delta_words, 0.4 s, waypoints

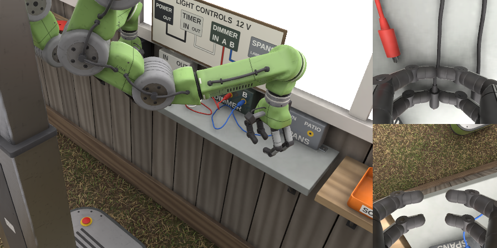R 256 671 786, 0 100 0, -54 0 84, 27, tips 18 -21 131, 18 22 131, -18 21 131, -18 -22 131. L -173 761 1297, -5 100 7, -80 0 -60, 0, tips 18 8 130, 18 -6 130, -18 -12 130, -18 13 130. Base. Camera 760, 4 61 79, 100 -7 0

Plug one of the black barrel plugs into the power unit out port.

R right 0 close 1t500500500i500500500m500500500r500500500 L left 9 up 34 near 2 cw 11 open 1t500484487i500524481m500524483r500476483 B500500500
